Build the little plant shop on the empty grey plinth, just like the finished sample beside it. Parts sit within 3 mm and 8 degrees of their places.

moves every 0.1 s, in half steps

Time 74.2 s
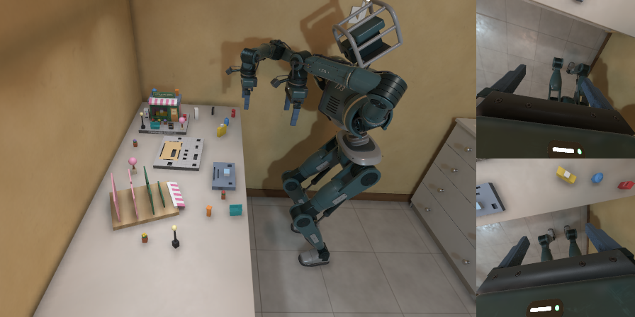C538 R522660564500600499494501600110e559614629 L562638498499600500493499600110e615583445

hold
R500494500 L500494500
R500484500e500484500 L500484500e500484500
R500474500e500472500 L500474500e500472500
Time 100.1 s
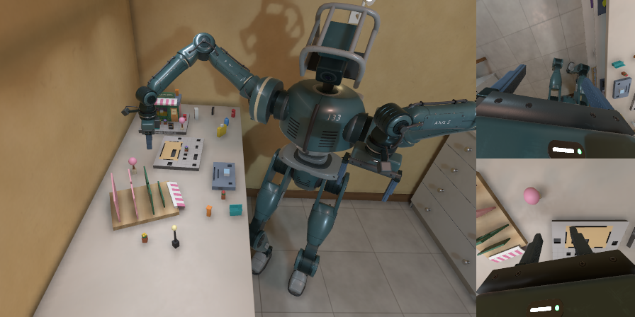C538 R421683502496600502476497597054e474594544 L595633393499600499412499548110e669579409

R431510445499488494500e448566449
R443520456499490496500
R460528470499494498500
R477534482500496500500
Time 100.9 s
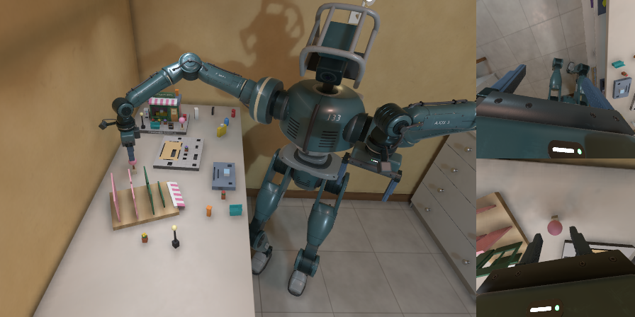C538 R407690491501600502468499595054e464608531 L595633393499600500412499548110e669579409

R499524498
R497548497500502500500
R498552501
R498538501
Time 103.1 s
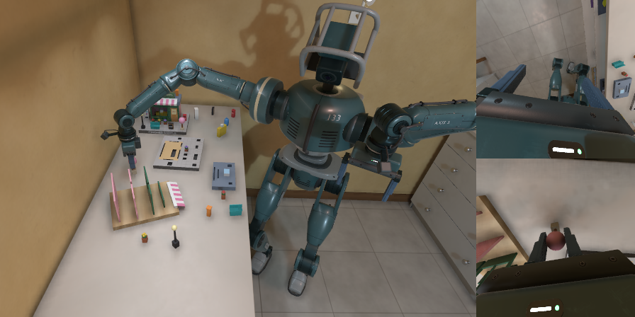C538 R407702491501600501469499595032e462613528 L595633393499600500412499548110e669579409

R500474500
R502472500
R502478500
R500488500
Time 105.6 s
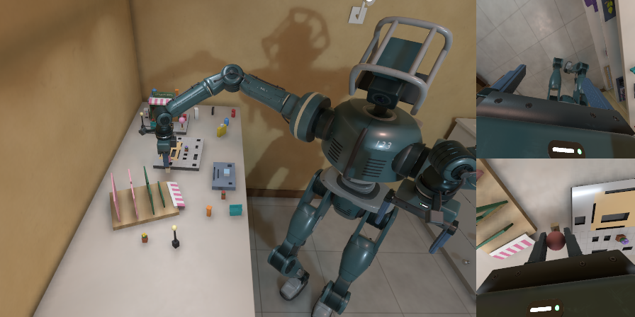C538 R444696490501600501489499599032e507611516 L609633355499600500424499565110e684579356

B507526485
B506522487
B505518489
B503514492
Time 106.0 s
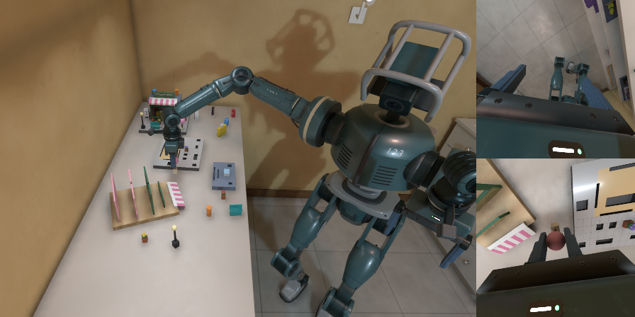C538 R451696488501600501493499600032e515611513 L610633348499600500426499568110e685579345

B502509495
hold
hold
hold
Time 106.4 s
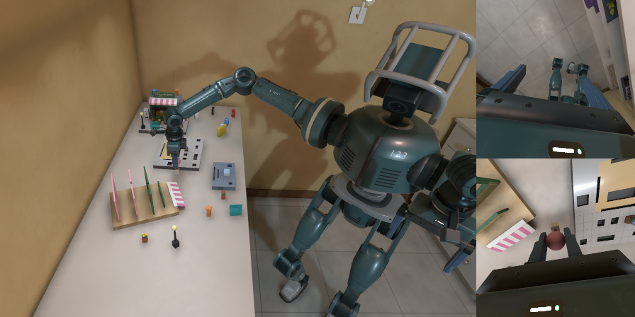C538 R453697488501600501494499600032e517611512 L610633345499600500427499569110e686579342

hold
hold
hold
R503482515
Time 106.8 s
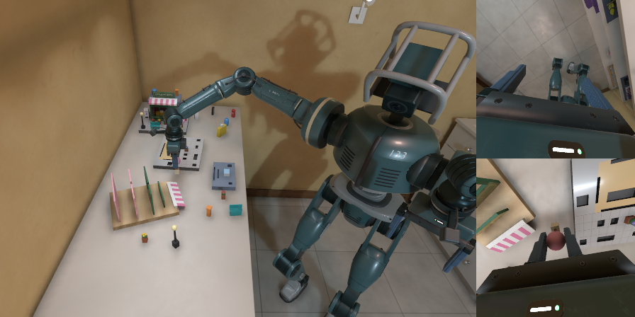C538 R453696488501600501494499600032e517611512 L610633345499600500427499568110e686579342

R509466533
R515464559e528492546
R518474578500502500500e534488547
R520482591e535488545
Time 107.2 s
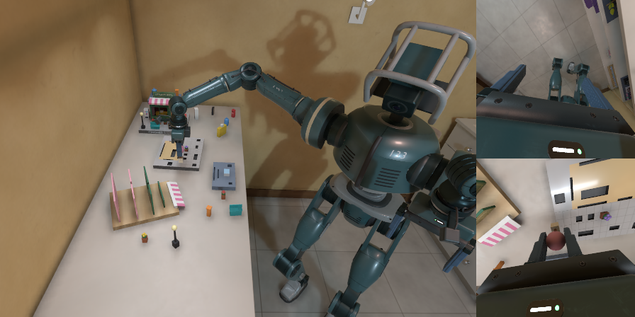C538 R456689502501600501495499600032e523609521 L611633345499600500427499569110e686579342

R522488598e534482537
R523492602500502498500e530480528
R523494604e526480521
R522496606502502500500
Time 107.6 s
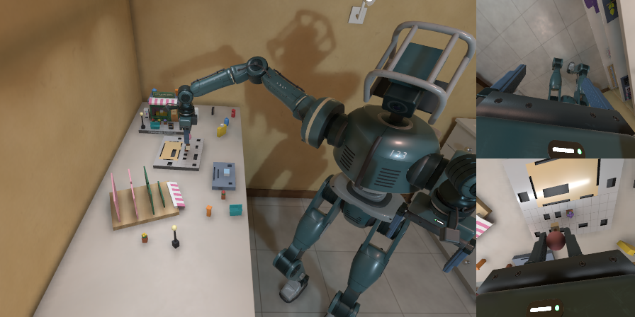C538 R461687524502600500496500600032e529605527 L611633345499600500427499568110e686579342

R523502604502504500500
R523506604
R521510602
R518518589502502500500
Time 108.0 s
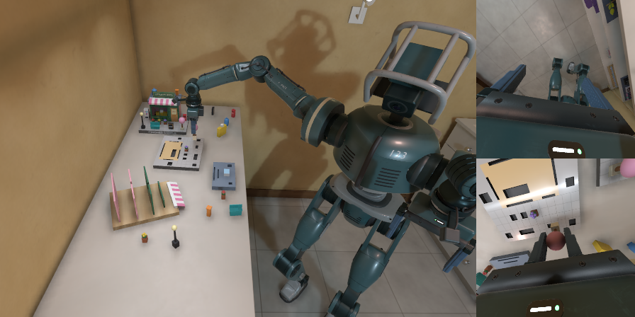C538 R466689546501600500498500600032e533605532 L611633345499600500427499569110e686579342

R516526574
R511532548
R505534522
R503524507
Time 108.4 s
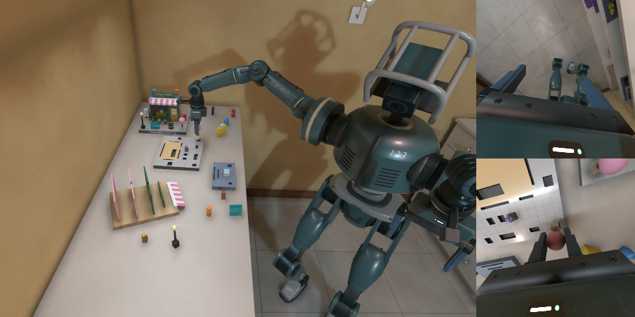C538 R468695555501600501499499600032e533610533 L611633345499600500427499568110e686579342

hold
R500500500
hold
hold
R502502500
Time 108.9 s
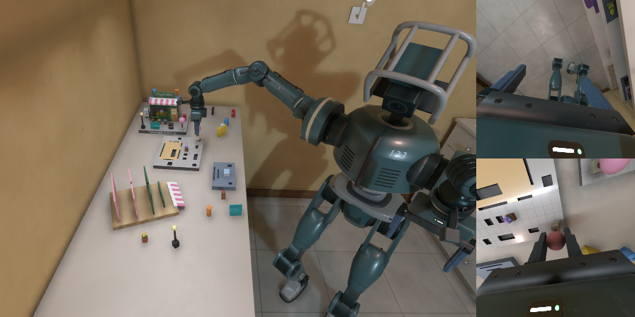C538 R468696555501600501499499600032e533611533 L611633345499600500427499568110e686579342

R506502499498500500500
R506502499
hold
R500504500500498498500
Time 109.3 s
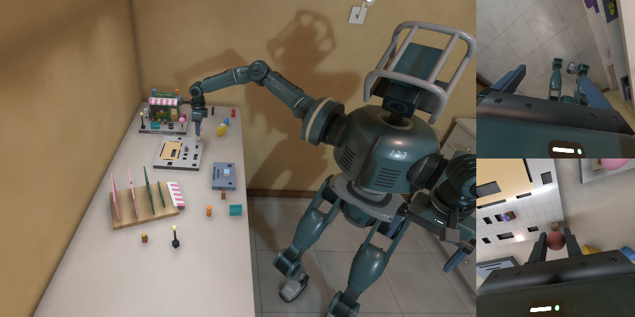C538 R469696555501600500499500600032e533610533 L611633345499600500427499569110e686579342

R500506500
R500506500500500500500
R500504500
R500504500
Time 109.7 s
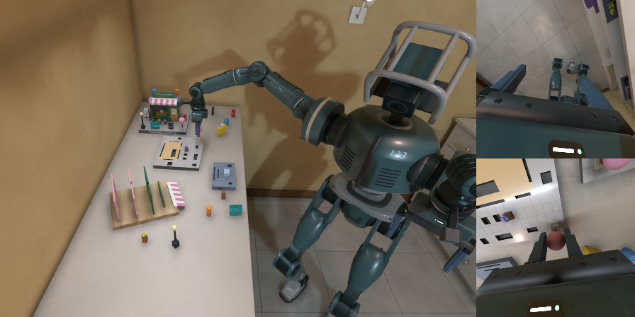C538 R469697555502600501499499600032e533611533 L611633345499600500427499569110e686579342

R500506498
R499510498
R500512498
R500510498
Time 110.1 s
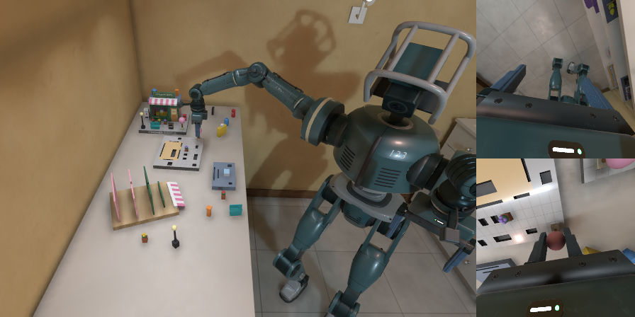C538 R469699555502600501499499600032e533612533 L611633345499600500427499569110e686579342

R500510498
hold
hold
R500502500500500500514
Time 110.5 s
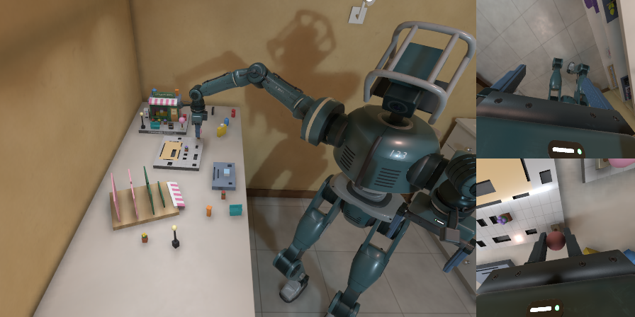C538 R469700555502600501499499600033e532613533 L611633345499600500427499569110e686579342

hold
R500500500
hold
hold
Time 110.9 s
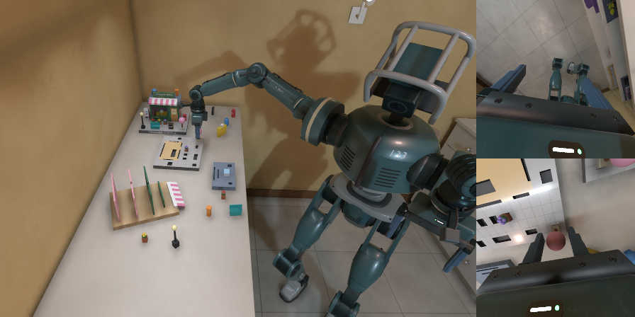C538 R469700555502600501499499600046e532613533 L611633345499600500427499568110e686579342

hold
hold
hold
hold
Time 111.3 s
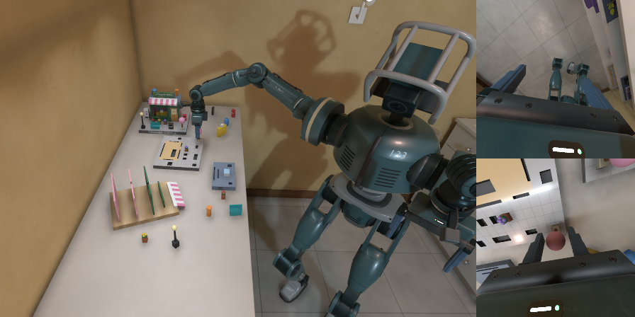C538 R469700555502600501499499600046e532613533 L611633345499600500427499569110e686579342

R500472500
R500446500
R500434498
R504442491498500500489e511464496
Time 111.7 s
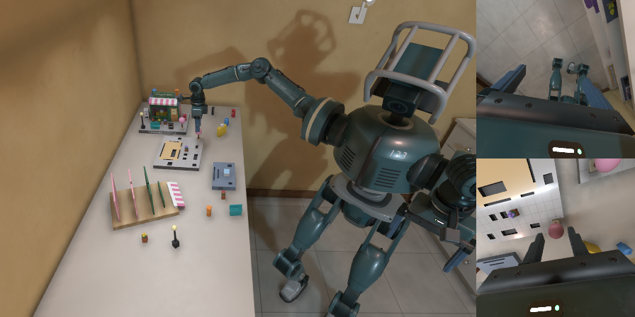C538 R469689554502600501499499600046e535608534 L611633345499600500427499568110e686579342

R512454466e518450494
R523466438500498500500e524442493
R532480415e527440490
R537492404500498500500e524446485
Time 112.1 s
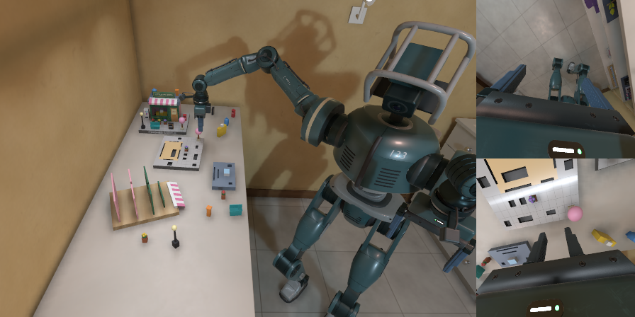C538 R475683540501600501498499600035e539596532 L611633345499600500427500568110e686579342

R538498400e519452482
R538502400498498500500e511460480
R538504398e506464477
R538506398499498498500
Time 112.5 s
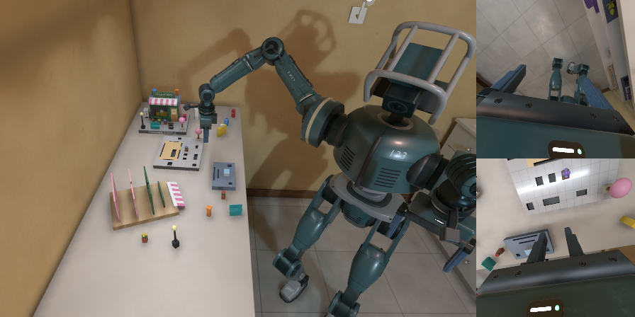C538 R482684518501600501496499600035e542586527 L611633345499600500427500569110e686579342

R538508400
R538510400500498500500
R538510400e488478464
R538512400498498500500e481480459
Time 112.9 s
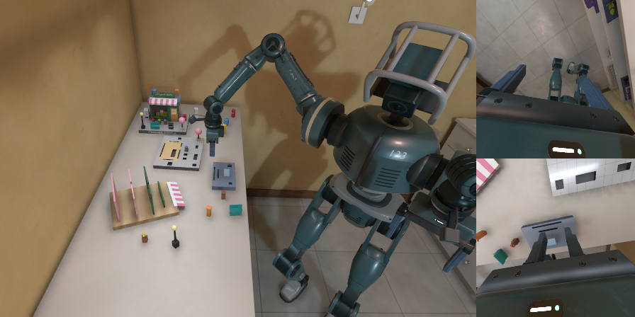C538 R489686499501600502495498600035e541581520 L611633345499600500427500569110e686579342

R538514400498498500500
R538518400498498500500
R538522402
R537526404500498500500e464508454
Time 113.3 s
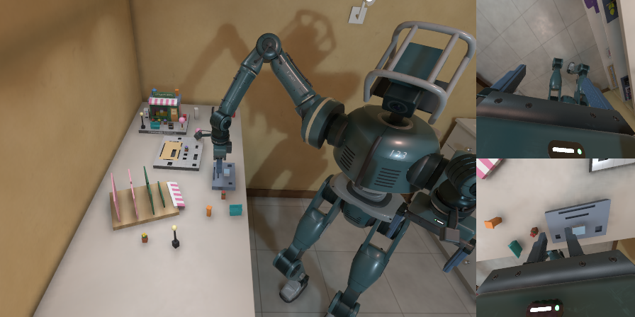C538 R499691475501600501493499600035e534579510 L611633345499600500427500568110e686579342

R532532415e461518458
R525538428498498500500e458530468
R516538450e465530475
R510532476
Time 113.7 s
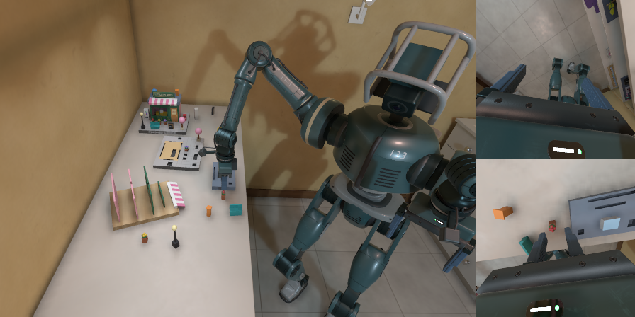C538 R503699461501600501492499600035e526584502 L610633345499600500427500569110e686579342

R504518491
hold
R498500500
hold
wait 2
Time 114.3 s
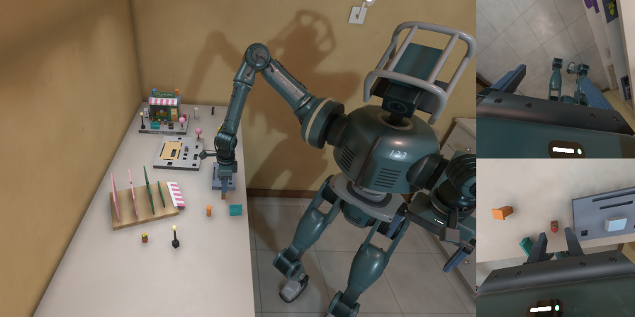C538 R504700460501600501492499600035e524585500 L611633345499600500427499569110e686579342

R499520498500502500500
R497540495
R497542497502502500500
R498532500
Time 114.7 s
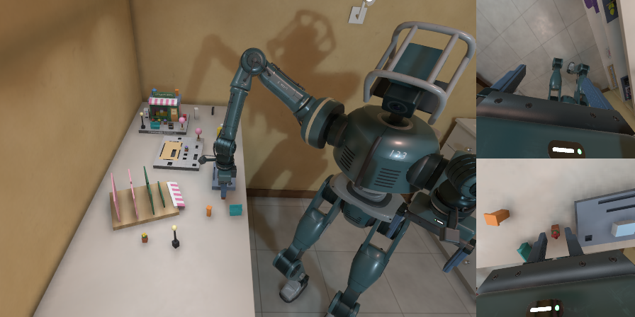C538 R503707460501600501493499600035e521588496 L610633345499600500427500569110e686579342

R500522500
R500514500
R500506500
hold
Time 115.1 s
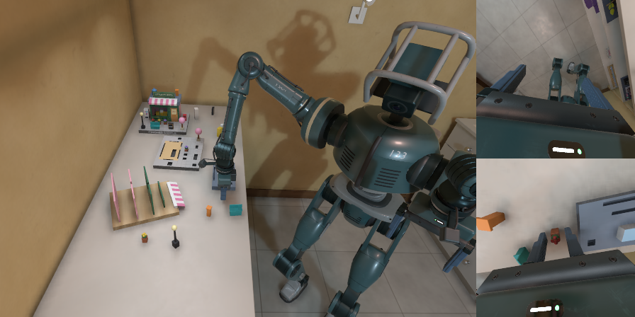C538 R503710460501600502493498600035e519590494 L610633345499600500427499569110e686579342

hold
R500500500500500500474
hold
hold
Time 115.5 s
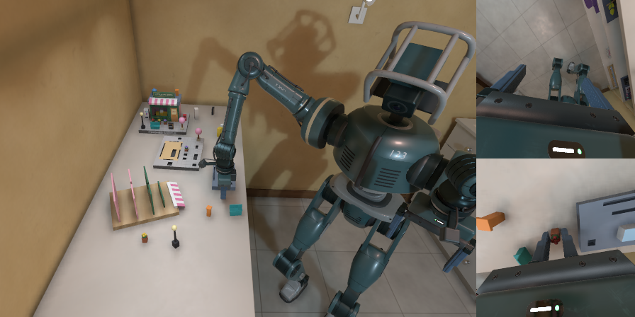C538 R503710460501600502493499600019e519590494 L611633345499600500427499569110e686579342

hold
hold
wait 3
R495480505
R489460514
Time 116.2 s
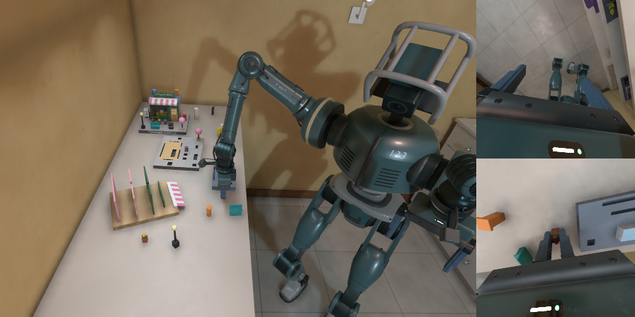C538 R503708460500600502493498600016e520589496 L610633345499600500427499568110e686579342

R474452533498502500500e528482554
R457456553
R443466567500502500500
R437476574
